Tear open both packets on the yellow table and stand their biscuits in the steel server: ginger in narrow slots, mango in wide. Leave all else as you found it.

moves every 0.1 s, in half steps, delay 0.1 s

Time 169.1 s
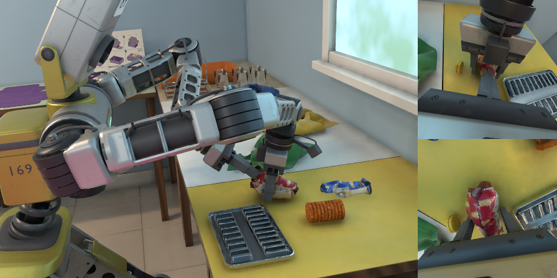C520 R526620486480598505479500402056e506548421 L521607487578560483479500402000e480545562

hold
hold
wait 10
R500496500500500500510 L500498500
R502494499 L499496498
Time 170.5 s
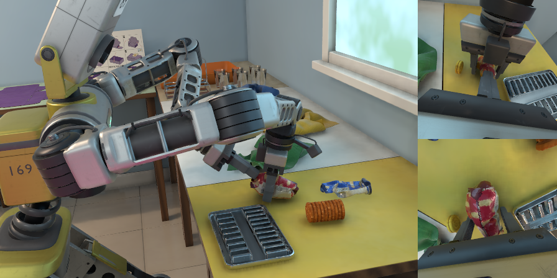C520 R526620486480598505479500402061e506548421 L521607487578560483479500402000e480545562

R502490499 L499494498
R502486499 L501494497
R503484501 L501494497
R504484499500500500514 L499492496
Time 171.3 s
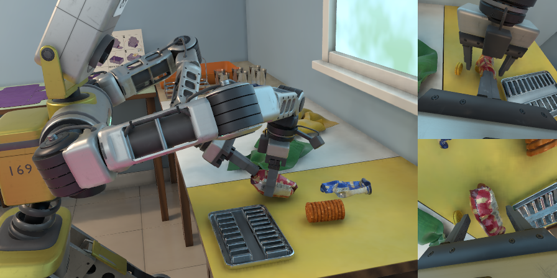C520 R528615486480598505479500402080e506546421 L521605486578560483479500402000e480543562

R511486498
R509488499
R506490498
hold
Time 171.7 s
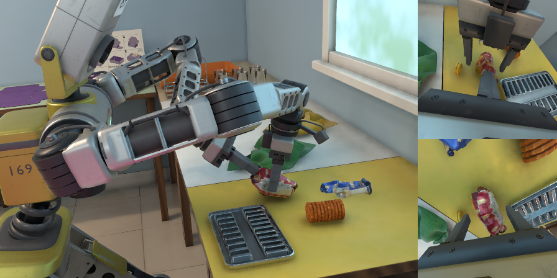C520 R530612485480598505479500402080e506545421 L521604486578560483479500402000e480543561

R502498499
hold
hold
hold
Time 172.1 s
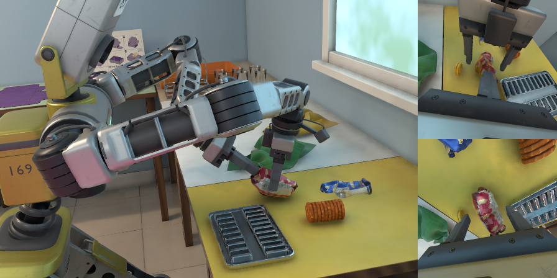C520 R530611485480598505479500402080e506545421 L521605486578560483479500402000e480543561

hold
hold
hold
hold
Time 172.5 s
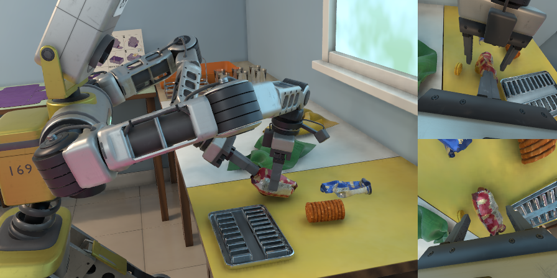C520 R530611485480598505479500402080e506545421 L521605486578560483479500402000e480543561

hold
hold
hold
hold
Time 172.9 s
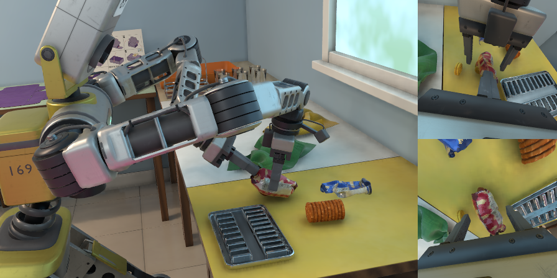C520 R530611485480598505479500402080e506545421 L521605486578560483479500402000e480543561

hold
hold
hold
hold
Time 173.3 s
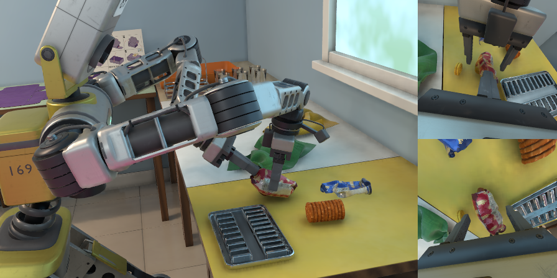C520 R530611485480598505479500402080e506545421 L521605486578560483479500402000e480543561

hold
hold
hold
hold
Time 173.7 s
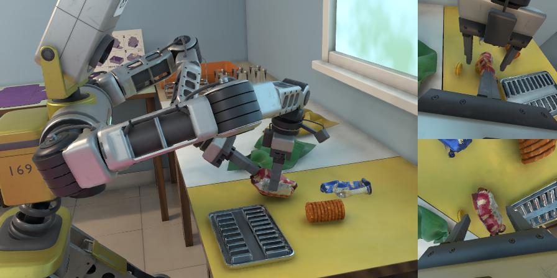C520 R530611485480598505479500402080e506545421 L521605486578560483479500402000e480543561

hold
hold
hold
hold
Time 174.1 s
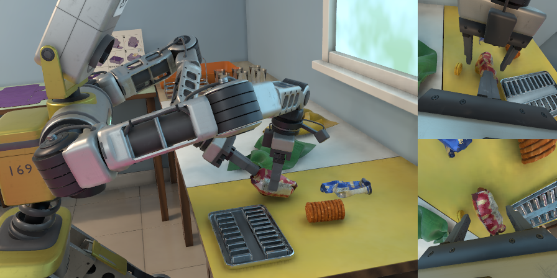C520 R530611485480598505479500402080e506545421 L521605486578560483479500402000e480543561

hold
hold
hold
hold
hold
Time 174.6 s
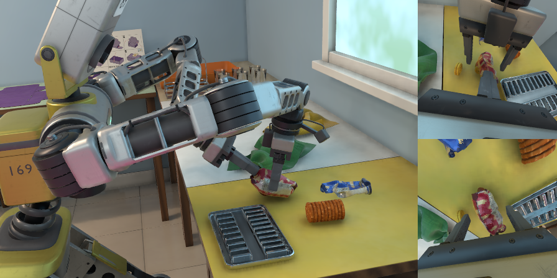C520 R530611485480598505479500402080e506545421 L521605486578560483479500402000e480543561

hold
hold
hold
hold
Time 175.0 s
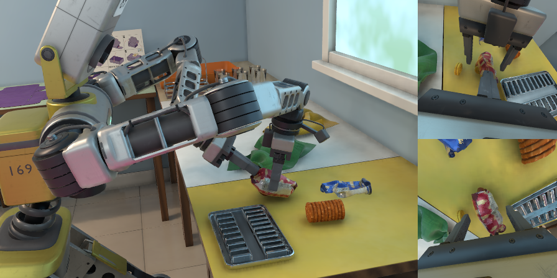C520 R530611485480598505479500402080e506545421 L521605486578560483479500402000e480543561

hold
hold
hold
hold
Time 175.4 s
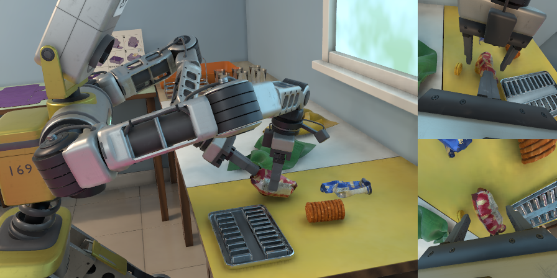C520 R530611485480598505479500402080e506545421 L521605486578560483479500402000e480543561

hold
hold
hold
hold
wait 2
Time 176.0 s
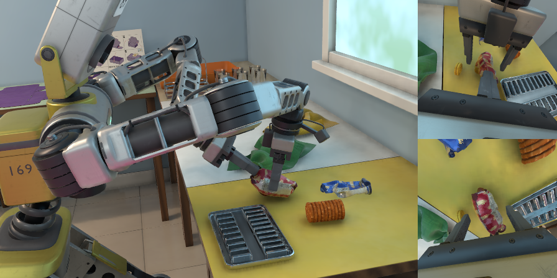C520 R530611485480598505479500402080e506545421 L521605486578560483479500402000e480543561

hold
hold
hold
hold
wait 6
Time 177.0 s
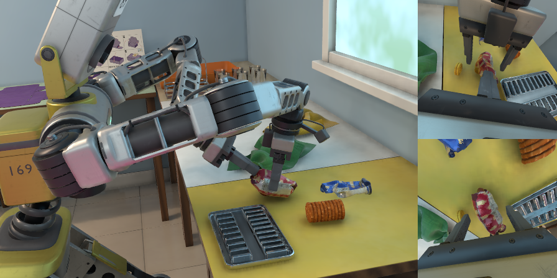C520 R530611485480598505479500402080e506545421 L521605486578560483479500402000e480543561

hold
R504500499500500500496
R511498498
R519498496500500500497
R525498495
R527500493
